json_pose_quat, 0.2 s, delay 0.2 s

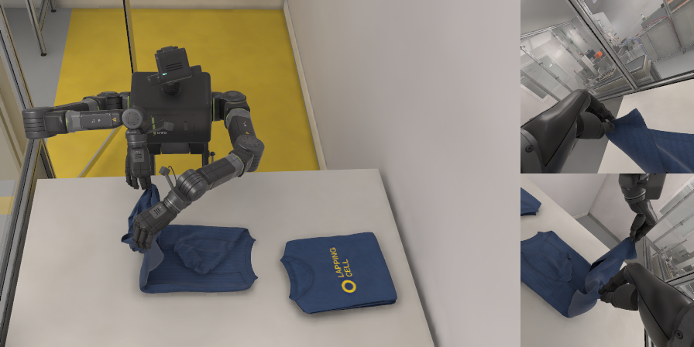R 446 -77 1050, 6 1 -100, 99 8 6, 0, tips 15 46 125, 23 51 126, 7 45 124, -13 47 122, -28 49 109. L 683 -78 1096, 21 -32 -93, -52 76 -38, 0, tips 14 -39 126, 21 -54 127, 1 -53 127, -13 -47 122, -28 -49 109. Base. Camera 1599 84 2465, -64 11 -76, 9 99 8
{"right": {"position": [0.446, -0.077, 1.050], "rotation": [0.021, 0.678, 0.735, 0.024], "gripper": 0.000, "thumb": [0.015, 0.046, 0.125], "index": [0.023, 0.051, 0.126], "middle": [0.007, 0.045, 0.124], "ring": [-0.013, 0.047, 0.122], "little": [-0.028, 0.049, 0.109]}, "left": {"position": [0.683, -0.078, 1.096], "rotation": [0.054, -0.289, 0.938, -0.185], "gripper": 0.000, "thumb": [0.014, -0.039, 0.126], "index": [0.021, -0.054, 0.127], "middle": [0.001, -0.053, 0.127], "ring": [-0.013, -0.047, 0.122], "little": [-0.028, -0.049, 0.109]}, "base": [0.000, 0.000, 0.000]}

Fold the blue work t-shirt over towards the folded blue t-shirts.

{"right": {"position": [0.443, -0.081, 1.051], "rotation": [0.022, 0.679, 0.733, 0.024], "thumb": [0.020, 0.081, 0.106], "index": [0.018, 0.028, 0.116], "middle": [0.005, 0.039, 0.120], "ring": [-0.013, 0.048, 0.122], "little": [-0.028, 0.050, 0.109]}, "left": {"position": [0.682, -0.083, 1.097], "rotation": [0.054, -0.288, 0.938, -0.184], "thumb": [0.019, -0.077, 0.106], "index": [0.019, -0.031, 0.116], "middle": [0.005, -0.041, 0.120], "little": [-0.028, -0.050, 0.109]}, "base": [0.000, -0.001, 0.008]}
